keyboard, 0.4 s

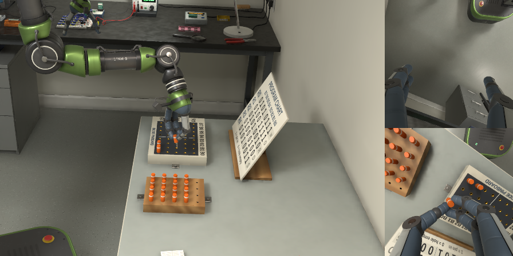R -5 786 1410, 0 100 -1, -59 1 81, 0, tips 0 -7 142, 12 13 147, -12 -1 142. L -453 757 2269, 0 100 0, -91 0 -41, 126, tips 0 75 145, 12 -74 147, -12 -74 147. Base. Camera 895, 2 47 88, 100 -5 0

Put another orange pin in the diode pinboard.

R> a31 f4 w85
